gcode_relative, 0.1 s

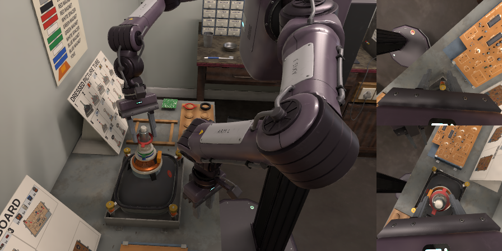R 425 95 265, -17 35 -92, 90 44 0, 50. L 254 283 159, 0 -1 -100, 76 66 0, 38. Base. Camera 322 775 834, -3 -79 -61, -100 3 2

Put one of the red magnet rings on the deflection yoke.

T1 G91 G1 X-0.1 Y0.0 Z-0.4 A0.0 B0.0 C0.0 S40.4
